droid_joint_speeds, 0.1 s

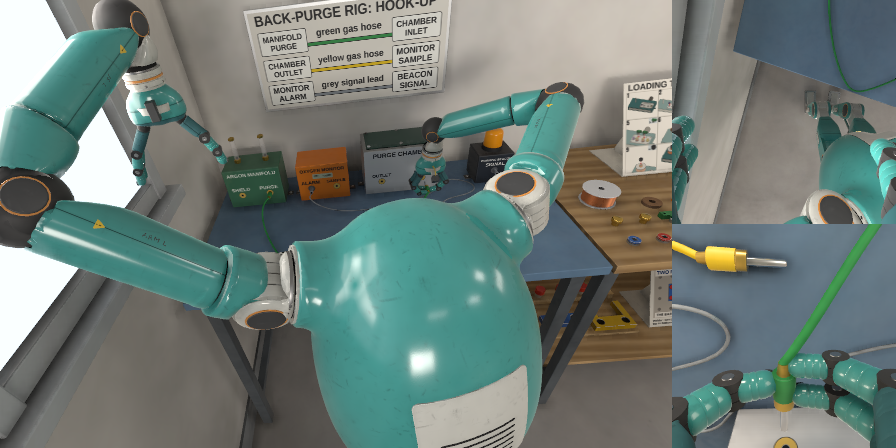R joints 106 79 -100 109 90 -66 -24, 493 -306 52, 15 -5 -99, 25 97 -1, 7, tips 0 -13 129, 12 10 130, -12 12 131. L joints 29 135 23 98 -37 112 -58, 280 338 426, 0 0 -100, 0 -100 0, 126, tips 0 75 145, 12 -74 147, -12 -74 147. Torso joints 457. Base. Camera -378 199 723, 77 -16 -62, -29 -95 -10

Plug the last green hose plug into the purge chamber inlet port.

[-0.07, -0.09, 0.00, -0.22, 0.02, 0.04, -0.19, 1.00, 0.000, 0.000, 0.000, 0.000, 0.000, 0.000, 0.000, 0.000, 0.000, 0.01, 0.00, 0.00, 0.01, 0.01, 0.00, 0.01, 0.00, 0.000, 0.000, 0.000, 0.000, 0.000, 0.000, 0.000, 0.000, 0.000, 0.000, 0.000, 0.000, 0.00]
